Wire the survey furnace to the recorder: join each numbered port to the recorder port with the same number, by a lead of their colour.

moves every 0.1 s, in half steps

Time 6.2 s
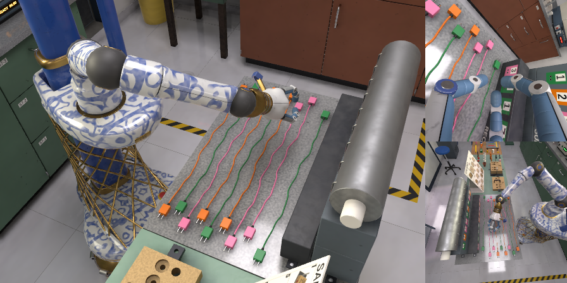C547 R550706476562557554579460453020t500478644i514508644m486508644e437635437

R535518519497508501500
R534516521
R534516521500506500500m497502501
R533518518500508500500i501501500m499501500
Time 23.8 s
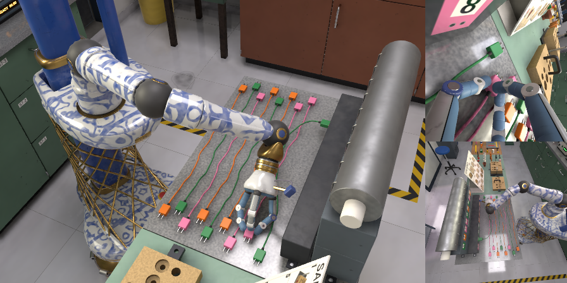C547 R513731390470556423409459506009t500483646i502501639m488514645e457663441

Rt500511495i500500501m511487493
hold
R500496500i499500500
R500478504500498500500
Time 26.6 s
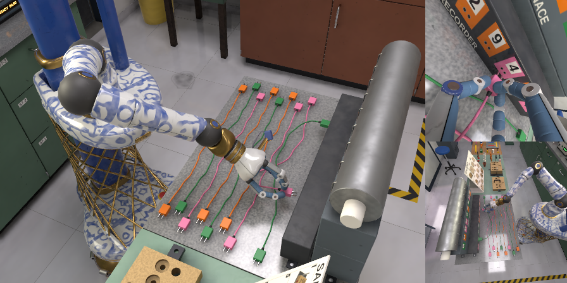C547 R536723415577555467487462408010t500482646i503502639m488514646e421643426

R500500500504502497500
R503500499509506491500
R504500497512510488500e486540482
R504502497512512488500
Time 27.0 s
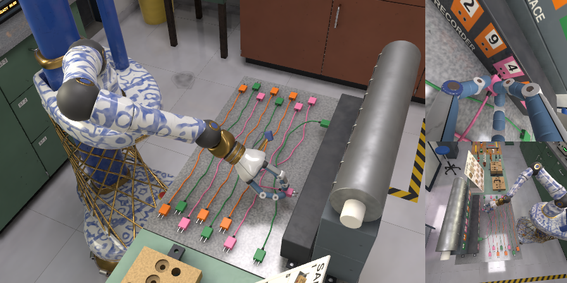C547 R537723414578553467482468407010t500482646i503502639m488514646e419648424

R506502496509508491500
R511500496504504495500
R513500495
R512500494
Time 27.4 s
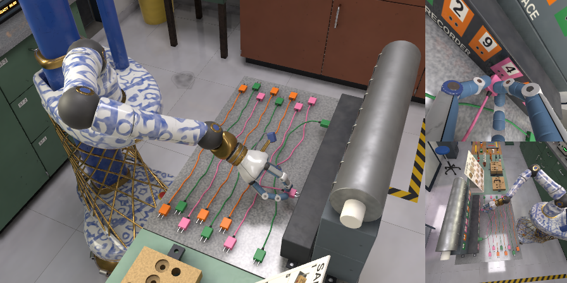C547 R539723413579551466477473406010t500482646i503502640m488514646e419651423

R510500494
R509498495i498499499
R509498495
R509500495t500513495i496497498m514485491
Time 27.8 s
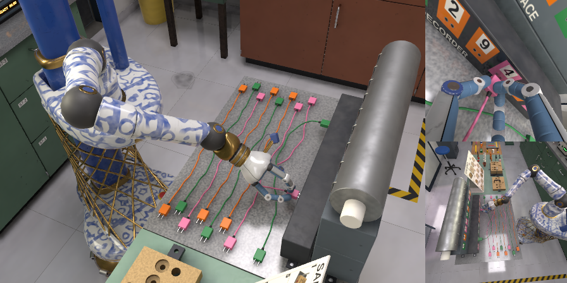C547 R540723413579551466477473406010t500482646i502502639m488514646e421651424

Rt500514493i495496496m515484489
Rt500516492i493496495m517483487
Rm517484488
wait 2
R506500496
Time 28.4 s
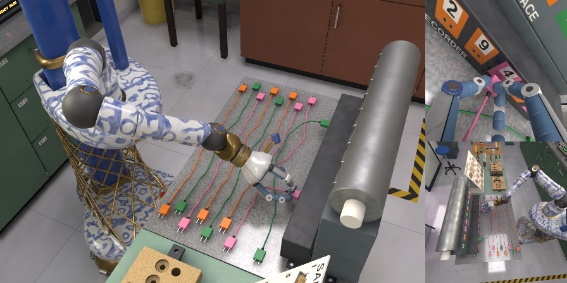C547 R541723412579551466477473406009t500482646i502502639m489514645e421651424

R509500495
R512500494
R515500492
R515500492
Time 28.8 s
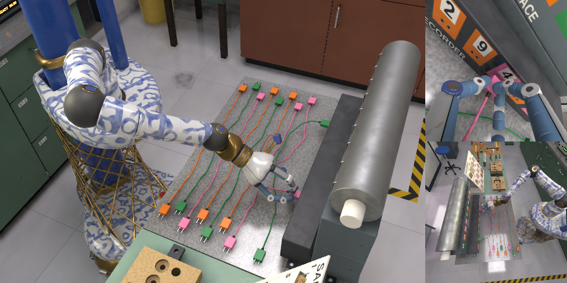C547 R542723412579551466477473406009t500482646i502501639m488513645e422651424

R515500492
R512500493
R514500494i495495496
hold
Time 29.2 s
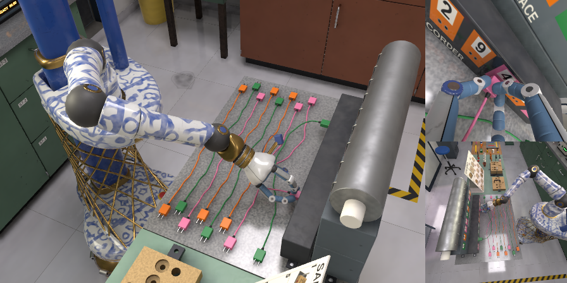C547 R543723411579552466477473406008t500483646i501501638m488513645e423651424

hold
Rt500515493i496497498m517486489
R506500496t500507497i498499499m508492495
R503500499t500499500i500501500m500499500
R501500498i501501500m499500500
R500500500t500498500i502502500m499500500
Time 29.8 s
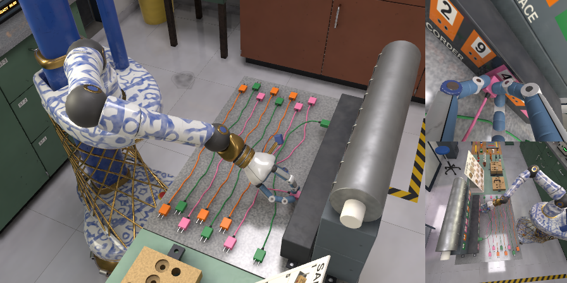C547 R543723411579551466477473406011t500481646i501500638m487515646e423651424

Rt500498500m498500500
Rt500497500i503502501m497501500
R499500502t500495500i512507505m493500500
R494500504i514508506m492499500
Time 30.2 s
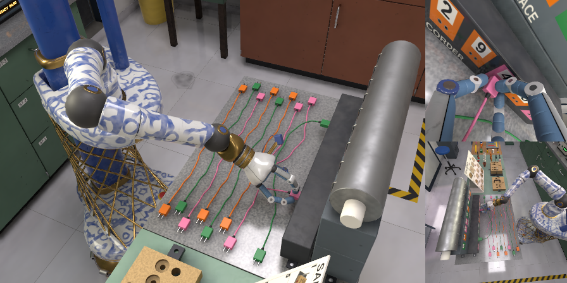C547 R543723411579551466477473407022t500476646i509505641m483515646e423652424

R480494508i514508506m494498501
R465486517500502500500i509506504
R451470523501514503500i506504503
R443460526502526505500e482448514
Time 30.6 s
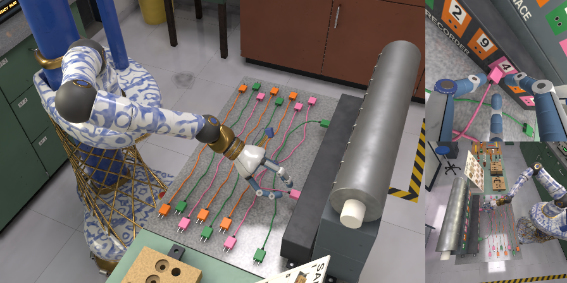C547 R534719415576552461471473408034t500475646i520512646m478513647e418647424

R447466517505538509500i502501501
R459480507506548510500
R471488500507554512500
R476492495507556512500e558480528
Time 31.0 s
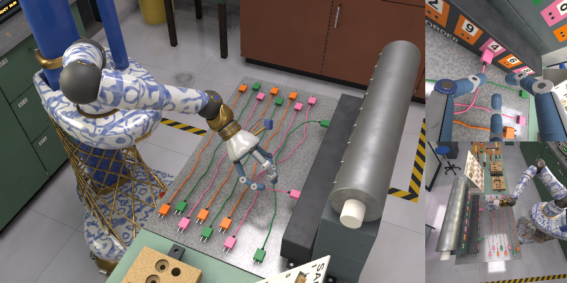C547 R526715416556559441444474421035t500475646i521513647m478513647e423638429

R477494493507556512500e559492526
R477496491506556514500e559500524
R477496491505556513500
R477498491502556510500
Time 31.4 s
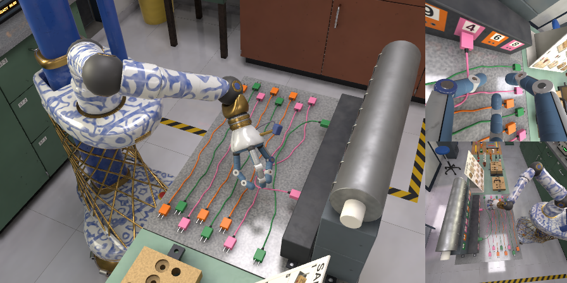C547 R520714414524565428420472447035t500475646i521513647m478513647e434637434

R479498492499556511500
R479496492497556510500
R479496492496556509500
R478498490494556508500e557536525
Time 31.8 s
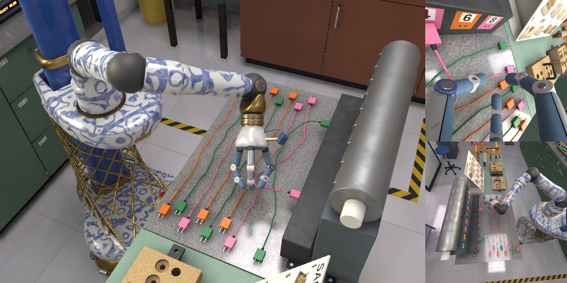C547 R514713412490564424408466483035t500475646i521513647m478513647e446641440

R479502488493556510500e558540528
R477508487493554510500e558530537
R477516487494548508500e551524538
R480524486495538506500e541526531
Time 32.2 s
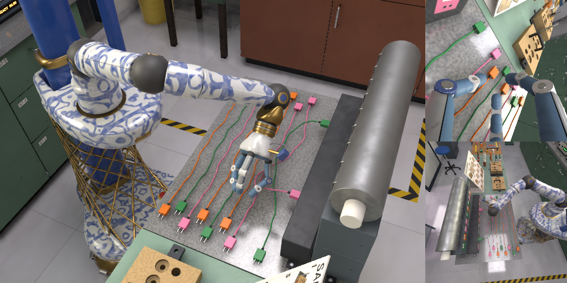C547 R508716409459560431410460518035t500475646i521513647m478513647e458647446

R485534484496526503500e530526521
R489536486499514502500e520520514
R494524490500506500500e510510507
hold
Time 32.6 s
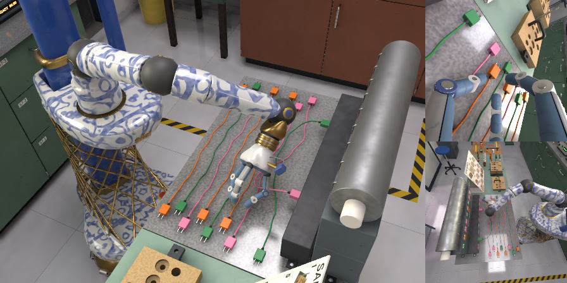C547 R506722407452559435413460528035t500475646i521513647m478513647e462652449

hold
hold
R489506490499494502500
R478512481497486501500
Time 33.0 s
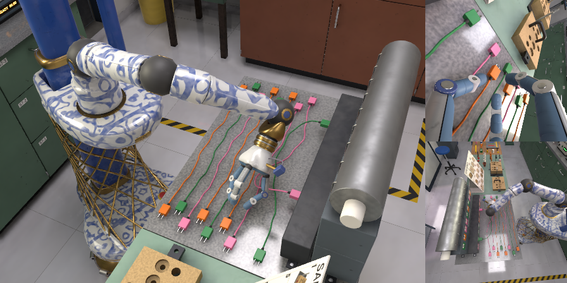C547 R505723405453558433412459525035t500475646i521513647m478513647e462651449

R469518472497482501500
R466522468496480503500
R471526473496482503500
R477524478497488501500
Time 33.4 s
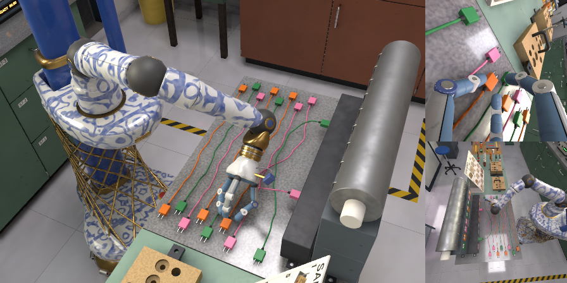C547 R499728399462556426410458515035t500475646i521513647m478513647e456648444

R487522485500494500500
R494520490
R497512496
hold
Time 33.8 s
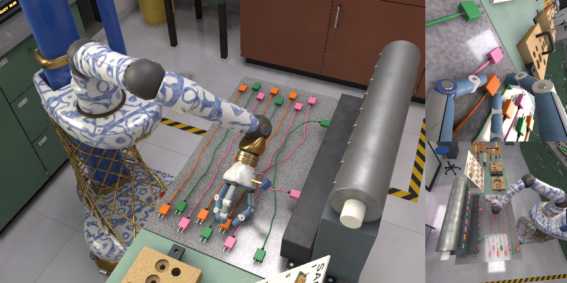C547 R498731398463556426410458513034t500475646i521513647m479514646e454649443

Rt500501501i498498500m501498500
Rt500507501i493496500m506495500
Rt500511501i490494500m509493500
R499502497t500502499i496498498m503496498
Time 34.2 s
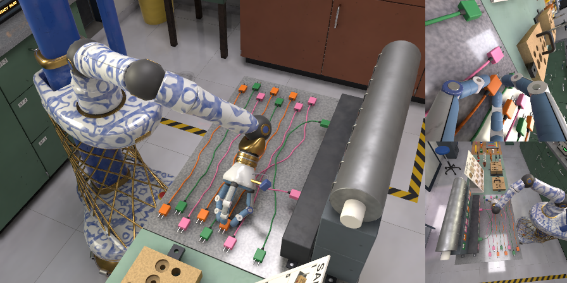C547 R498731398463556426410458513022t500481648i515508647m483512648e454649443

Rt500510496i488493494m512491494
Rt500517492i481489489m521486488
R500500500t500520490i480488488m523484486
Rt500514494i493496497m514486492
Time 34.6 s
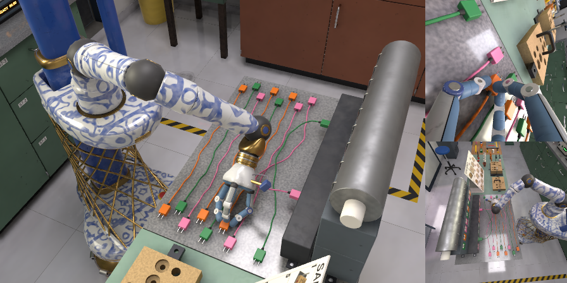C547 R498731397463556426410458513009t500483646i502501640m488514646e454649442

Rt500511495i499499500m511487493
Rt500513494i497499499m513485492
Ri496498498m514485491
R500496500t500514494
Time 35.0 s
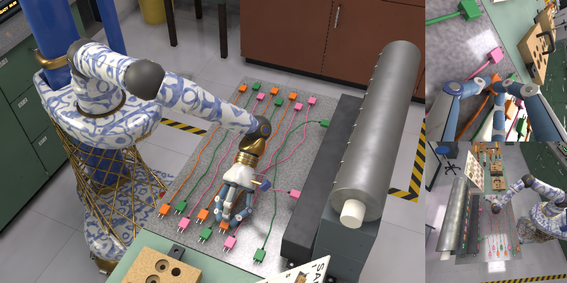C547 R498731397463556426410458513010t500483647i502501640m488514646e454649443

R503476504t500514493i495498497m515484490
R505450509500496500500t500515493
R506416516501482498500i495497497
R508396524502466496500i494497496m515484489e445404509
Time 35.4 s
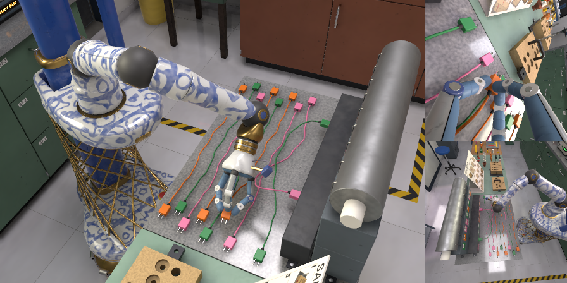C547 R499718400471556423409459505009t500483647i503501640m488514646e451641444

R520408536504454495500t500517491i493497495m517483488e441410512
R537438547506448496500t500518491i491496494m519482487e451428514
R552472558508446497500m519482486e467452513
R558494563510444498500e477470507
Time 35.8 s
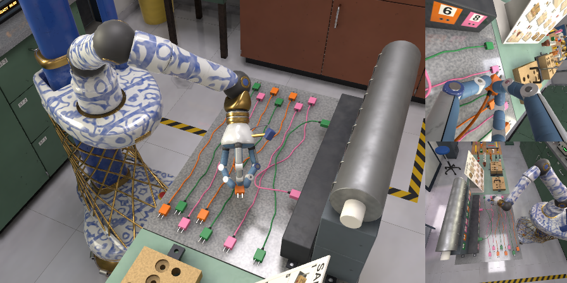C547 R509707410503560420413462468009t500483647i502501640m489514646e441625446

R562508565511444496500e484484501
R565514564509444495500e487494498
R566516565505444494500e493500497
R566518565502444492500e497506492
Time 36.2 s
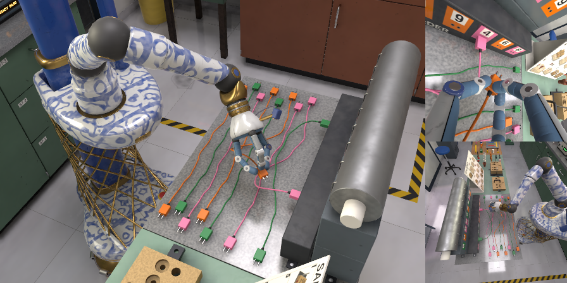C547 R523710424535563431432466435009t500483647i502501640m489514646e439623447

R565518567498442490500e501512489
R566518565496442489500e502520486
R566520561494444488500e505530480
R565526554494448488500e508540475
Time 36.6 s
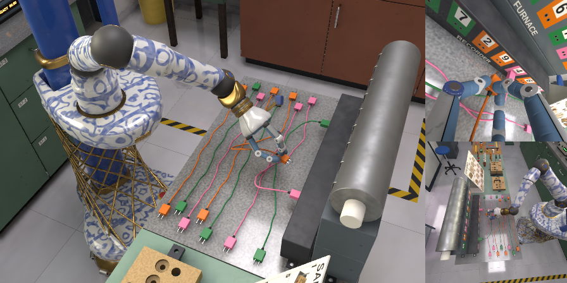C547 R538714438564557449461467414009t500483647i502501640m489514646e440627444

R555538533495456491500e509550471
R545544513498468495500e509552471
R535540497500480496500
R528528489501490498500
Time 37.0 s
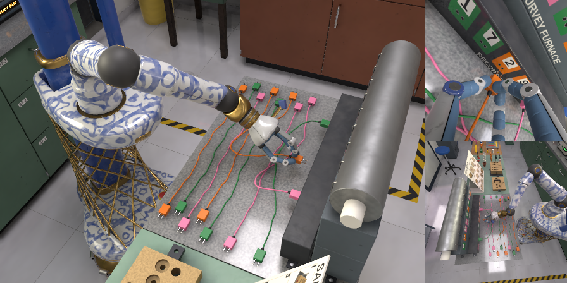C547 R548722441575554462478466408009t500483647i502501640m489514646e442636439

R516514490501496498500
Rm518481487
hold
hold
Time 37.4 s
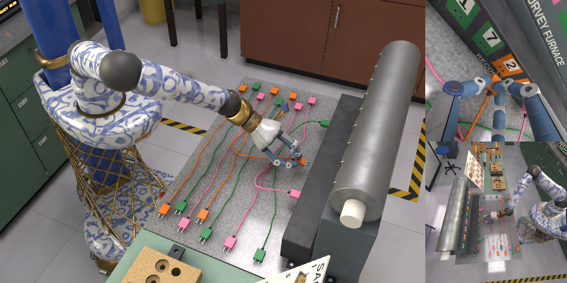C547 R549723440576554463479467408009t500483647i502501640m489514646e443639438

R502502501502502496500
R504502502503506493500
R504500500504508491500
R504500500504506491500
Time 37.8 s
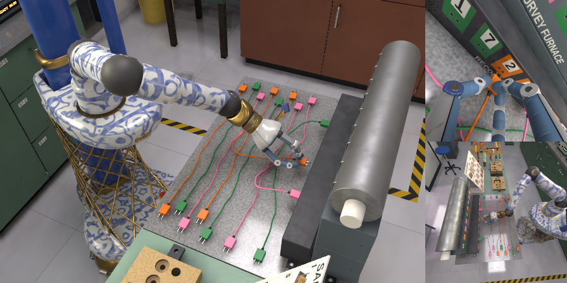C547 R550723440577551461473470408009t500483647i502501640m489514646e443641437

R508502497
R511500496
R512500494
R512500494
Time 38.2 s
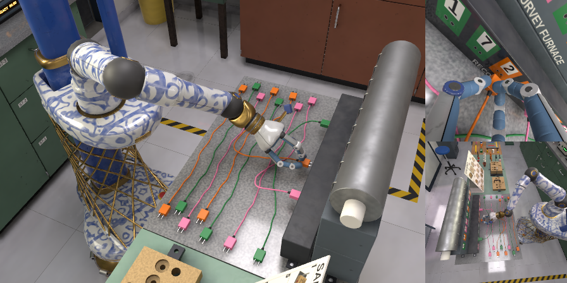C547 R552723439577550461472471408009t500483647i502501640m489514646e444643437

R512500494
R512500494
R514500494
R515500492
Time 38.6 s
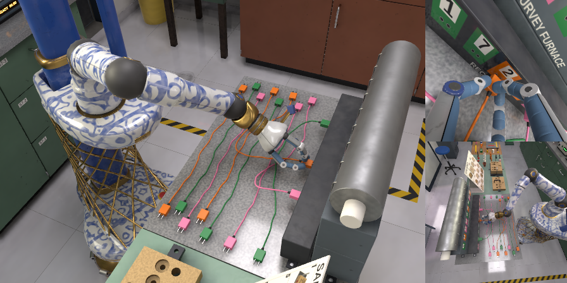C547 R554723439577550461473471408009t500483647i502501640m488513646e445643438

R514500494
R515500492
R516502490
R519502489i493496496m518481486
